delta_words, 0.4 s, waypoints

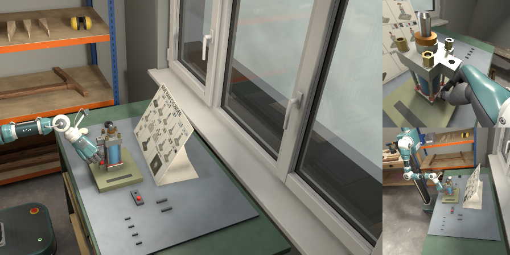R -322 1040 1282, 36 88 31, 66 0 -75, 0, tips 15 40 125, 17 50 125, 7 43 68, -10 41 60, -21 40 55. Base. Camera 1920, 3 56 83, 100 -6 0

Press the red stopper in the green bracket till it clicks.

R left 3 down 13 near 1 tipleft 1 open 1t501510497i500493498m500501498r500501499l500502497 B500500500
